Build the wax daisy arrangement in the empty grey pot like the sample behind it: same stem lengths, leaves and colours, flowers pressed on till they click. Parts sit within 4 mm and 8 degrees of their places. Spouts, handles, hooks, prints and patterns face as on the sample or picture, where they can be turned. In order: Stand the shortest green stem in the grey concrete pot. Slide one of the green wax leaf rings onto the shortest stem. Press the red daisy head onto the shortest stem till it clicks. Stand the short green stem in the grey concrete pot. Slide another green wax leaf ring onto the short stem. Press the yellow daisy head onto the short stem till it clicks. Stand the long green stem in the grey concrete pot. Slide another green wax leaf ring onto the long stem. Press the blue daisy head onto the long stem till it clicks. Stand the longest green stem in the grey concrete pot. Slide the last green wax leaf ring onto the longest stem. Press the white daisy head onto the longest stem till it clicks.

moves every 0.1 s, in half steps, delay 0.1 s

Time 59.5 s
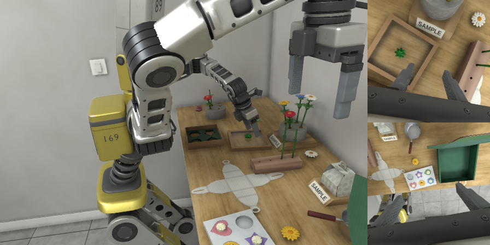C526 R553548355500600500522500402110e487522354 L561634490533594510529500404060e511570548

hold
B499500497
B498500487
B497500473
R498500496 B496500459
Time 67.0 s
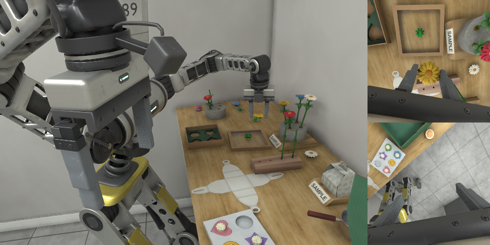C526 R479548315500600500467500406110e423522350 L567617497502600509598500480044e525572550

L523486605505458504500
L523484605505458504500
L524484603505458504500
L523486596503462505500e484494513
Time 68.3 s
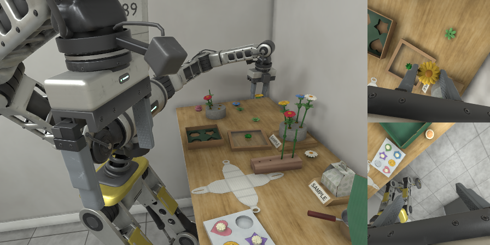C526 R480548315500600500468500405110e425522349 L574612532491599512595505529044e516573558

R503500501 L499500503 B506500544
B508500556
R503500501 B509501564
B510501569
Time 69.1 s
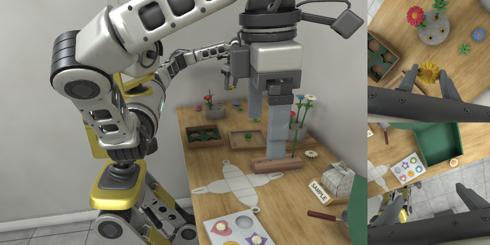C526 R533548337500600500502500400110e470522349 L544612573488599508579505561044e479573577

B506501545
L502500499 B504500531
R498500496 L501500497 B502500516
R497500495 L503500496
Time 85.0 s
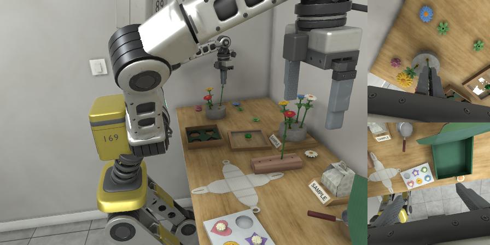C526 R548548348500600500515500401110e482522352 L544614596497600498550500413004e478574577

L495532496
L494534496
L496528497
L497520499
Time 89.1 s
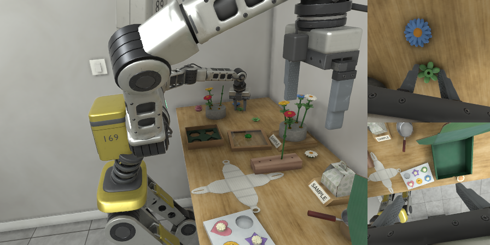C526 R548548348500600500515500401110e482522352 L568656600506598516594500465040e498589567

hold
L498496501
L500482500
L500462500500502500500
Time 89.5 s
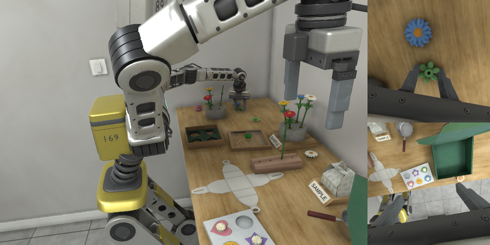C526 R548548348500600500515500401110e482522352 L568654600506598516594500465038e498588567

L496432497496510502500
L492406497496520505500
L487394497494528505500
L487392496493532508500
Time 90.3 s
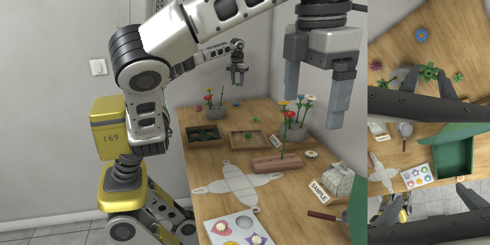C526 R548548348500600500515500401110e482522352 L562613598501600505573503431038e496571569

L423448486490538507500
L409480481489534505500
L422496484491524505500
L447500489495516503500
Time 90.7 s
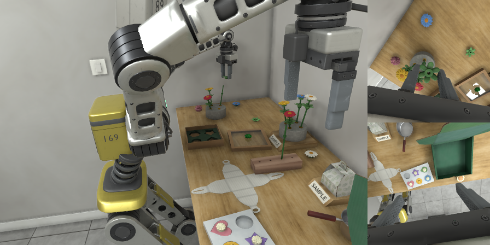C526 R548548348500600500515500401110e482522352 L545605595498600499554500416038e480570576

L476502492
hold
L500502500
hold
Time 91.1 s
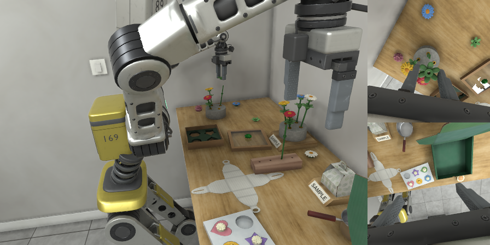C526 R548548348500600500515500401110e482522352 L542606594497600498551500414038e476571578

L501502502
L507510505
L514520509
L517526511
L517528511
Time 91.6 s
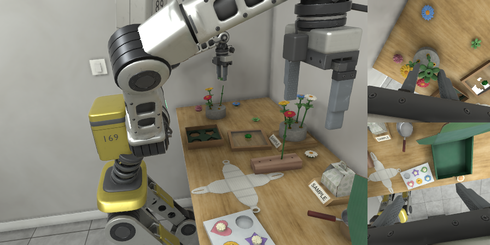C526 R548548348500600500515500401110e482522352 L544609595497600498551500414038e479572577

L510526506
L500522500
L497516499499500498500
L497514499
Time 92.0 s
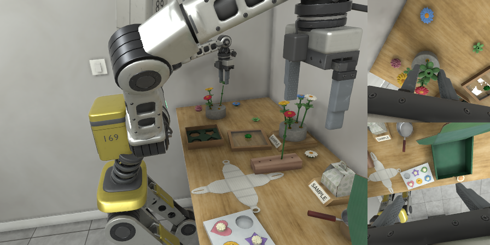C526 R548548348500600500515500401110e482522352 L545614596497600498551500414038e479573577

L496516497
L496520497
L495528498
L494534496
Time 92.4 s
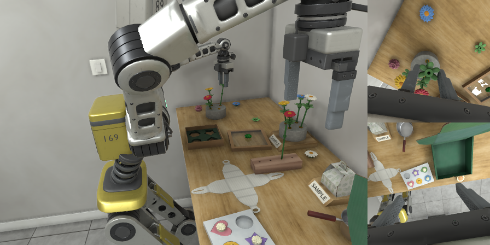C526 R548548348500600500515500401110e482522352 L545618596498600498551499414038e477575578

L494534496
L495528496
L496520497
L497514499
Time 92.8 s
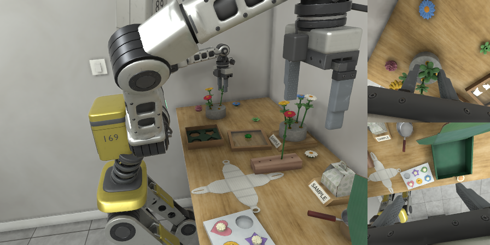C526 R548548348500600500515500401110e482522352 L543624595498600498551499414038e475577579

hold
hold
hold
L500502500500500500511
hold
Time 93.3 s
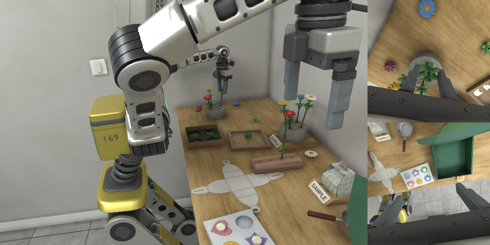C526 R548548348500600500515500401110e482522352 L543625595498600498551499414038e475577579

hold
hold
L503490501
L504474503
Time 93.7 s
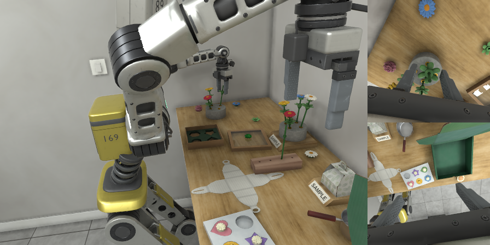C526 R548548348500600500515500401110e482522352 L543625595498600498551499414049e475577579

L512454510
L524442521503500496500
L540468534506500490511
L550526549511500483500
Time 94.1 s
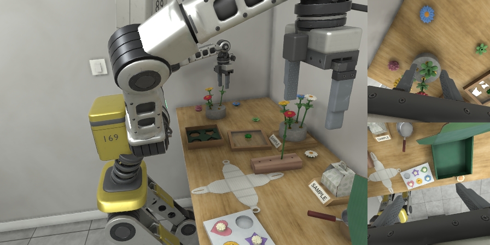C526 R548548348500600500515500401110e482522352 L547616598500600499551499414055e481574577

L553572558514502479500
L553586558515502477500
L551586555516500474500
L550586553516500474500
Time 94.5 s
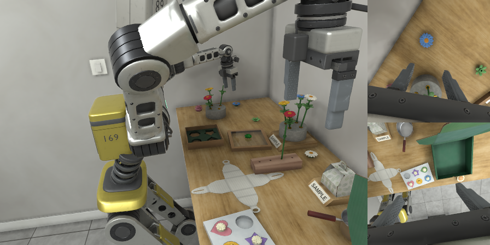C526 R548548348500600500515500401110e482522352 L558630610515598508550500413060e485580575

L542574546511500478500
L532554531510500484500
L518532518506500490500
hold
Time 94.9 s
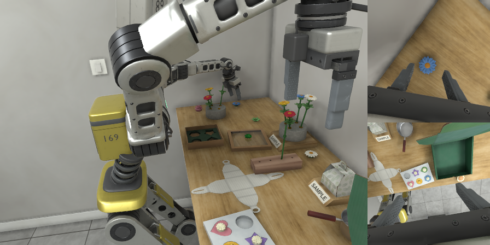C526 R548548348500600500515500401110e482522352 L566644619529594516550500413060e489586573

L501504502502500499500
hold
hold
L498510501
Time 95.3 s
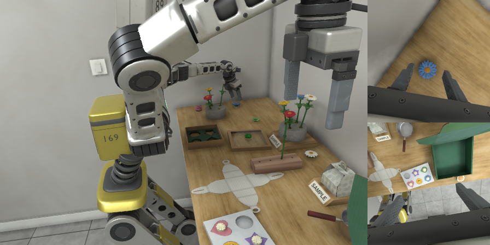C526 R548548348500600500515500401110e482522352 L567645619529594517550500413060e488586573

L500522500
L500534500
L502542499
L499538498
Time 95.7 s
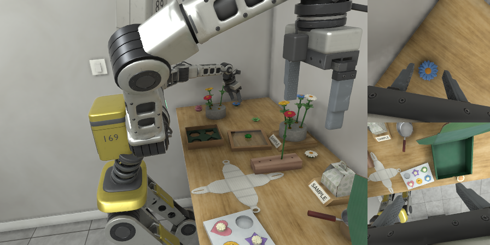C526 R548548348500600500515500401110e482522352 L566650619529594517550500413060e489589573

L499526498
L500512500
hold
hold
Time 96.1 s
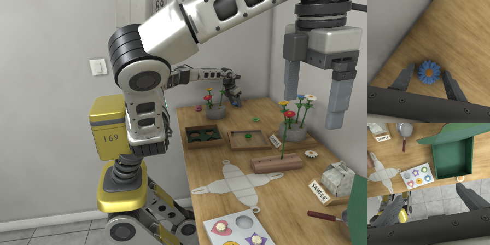C526 R548548348500600500515500401110e482522352 L566655619529594517550500413060e490590572

L500500500500500500482
hold
hold
hold
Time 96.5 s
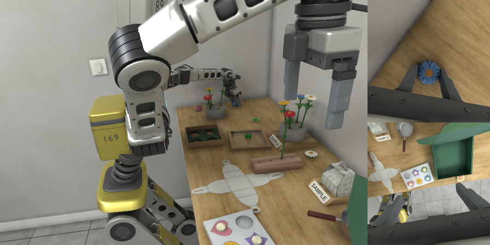C526 R548548348500600500515500401110e482522352 L566655619529594517550500413044e490591572

L500498500
L500482500e497484504
L496462500
L481436494499496503500
L467418488496492506500
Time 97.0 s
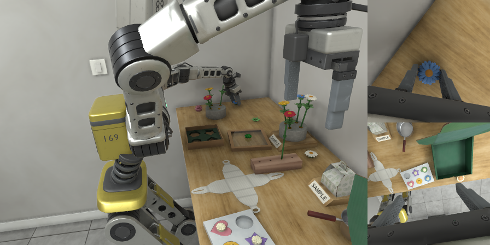C526 R548548348500600500515500401110e482522352 L566650619529594517550500414044e487586574

L454408485495490507500
L445410481494488510500
L442412476494486510500
L445412468494486510500
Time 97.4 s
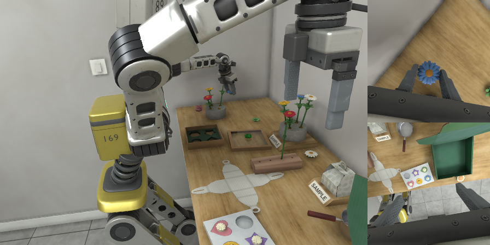C526 R548548348500600500515500401110e482522352 L555630615522596516557501418044e475578578

L449416454495486512500
L455424440495486512500
L462434427495486512500
L470446423497486511500
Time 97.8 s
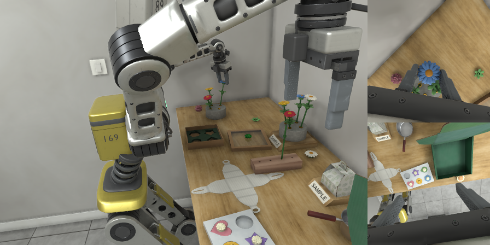C526 R548548348500600500515500401110e482522352 L545613604513598515566502425044e469575580

L480462436497490508500
L488476455496494506500
L494490476
hold
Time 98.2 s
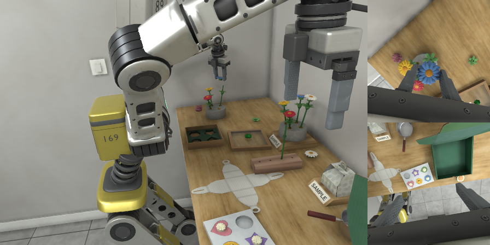C526 R548548348500600500515500401110e482522352 L541605592507599514570505429044e468574580

L502500499
hold
hold
L505508506
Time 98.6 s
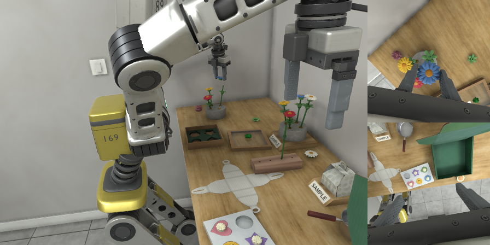C526 R548548348500600500515500401110e482522352 L541605592507599513570504429044e469574580

L514516513502500499500
L522526520501500497500
L524530524501500497500
L515528517
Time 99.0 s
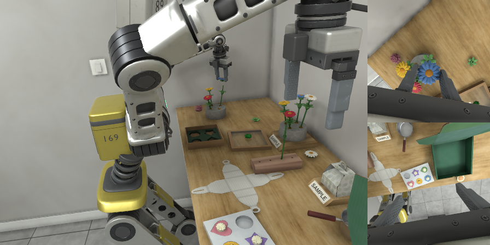C526 R548548348500600500515500401110e482522352 L544609595508599514570504429044e471575579

L505522506502500499500
L500516500
L497514499
L497514499
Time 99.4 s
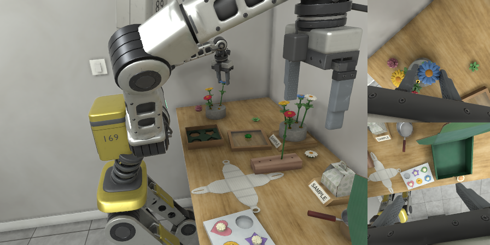C526 R548548348500600500515500401110e482522352 L545614596509599515570504429044e471576579

L497512499
L497512499
L497510499
L500506500
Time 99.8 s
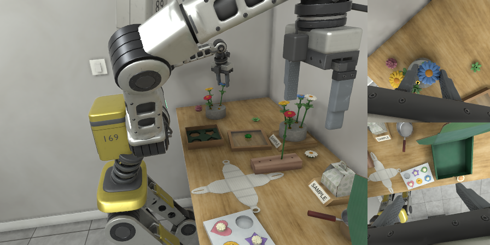C526 R548548348500600500515500401110e482522352 L545617596509599515570504429044e470576580

hold
hold
L500502500500500500512
hold
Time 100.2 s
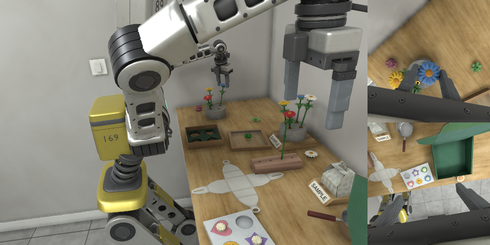C526 R548548348500600500515500401110e482522352 L545617596508599514570504429056e470576580

hold
hold
L502498499
L504490503
L506480504
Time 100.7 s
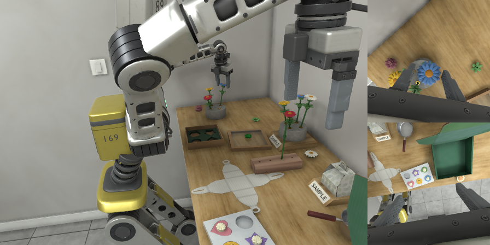C526 R548548348500600500515500401110e482522352 L545616596508599514570504429056e470576580

L507476505
L507478505e507486496
L505486504
hold
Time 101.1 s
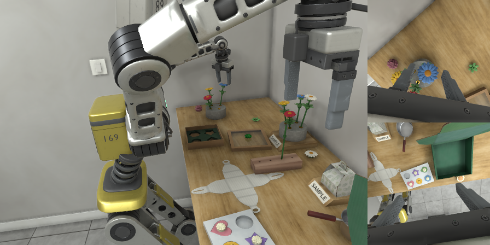C526 R548548348500600500515500401110e482522352 L546612597509599514570504429056e472574579

hold
L500502500500500500460
L500500500500500500460
L500500500500500500460
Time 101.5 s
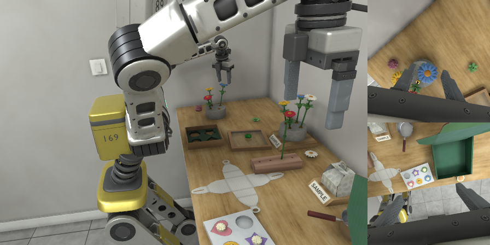C526 R548548348500600500515500401110e482522352 L546612597509599514570504429023e472574579

L500500500500500500477
hold
hold
hold
L498506501
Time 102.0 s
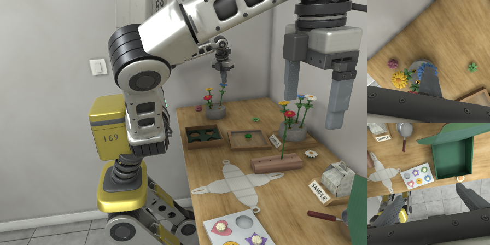C526 R548548348500600500515500401110e482522352 L546612597509599514570504429000e472574579

L498514501
L500520500
L500524500500500500500
L498532501
